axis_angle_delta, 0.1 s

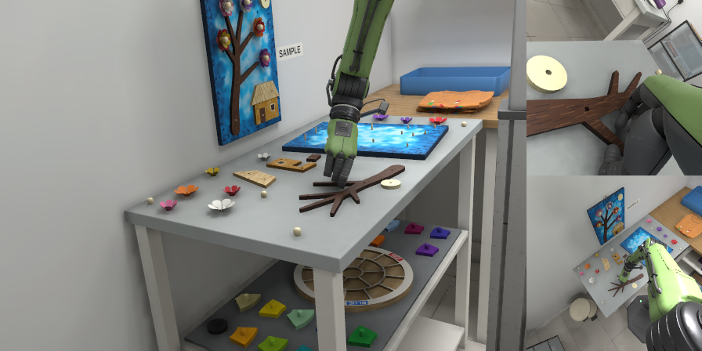R -46 -430 0, 6 -20 -98, 96 29 0, 11, tips 17 28 106, 18 66 108, 6 43 74, -10 40 66. Base. Camera 910 -79 379, -83 -46 -32, -46 88 -10

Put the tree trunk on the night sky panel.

position: -0.1 -0.1 -0.4; rotation: -0.45 0.08 -0.89 0.7; gripper: 0.4; thumb: 0.0 0.4 0.0; index: 0.0 -0.4 0.0; middle: 0.0 0.0 0.0; ring: 0.0 0.0 0.1
base: 0.0 0.0 0.0
